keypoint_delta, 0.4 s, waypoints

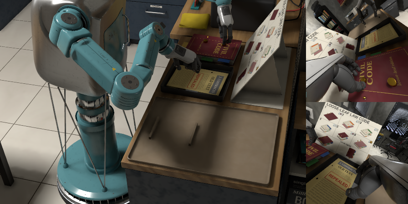R 76 1040 1470, 12 94 31, 93 0 -36, 37, tips 15 11 124, 15 82 126, 6 43 74. L 240 1076 1733, 0 100 0, -24 0 97, 31, tips 15 -25 125, 24 -73 126, 6 -68 125. Base. Camera 1143, -3 63 78, 100 5 0

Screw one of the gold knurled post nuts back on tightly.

R500500500504500498496500502t500500500i500501500m500500500 L500511503502501493499501507t500495499i500505499m500503499 B500500500
